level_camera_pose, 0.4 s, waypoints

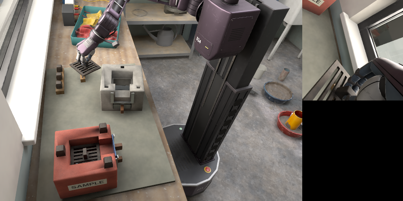R -225 621 845, -22 95 22, -69 0 -72, 7, tips 12 30 104, 20 49 106, 5 50 105, -8 35 47, -18 35 43. Base. Camera 815, 8 70 71, 99 -11 0
R444655461478595522431500428007t500500500i500500500m500500500r500500500l500500500 B500500500

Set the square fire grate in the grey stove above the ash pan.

R458651459469594512458497409000t502518493i498489496m499492497r500499501l501499501
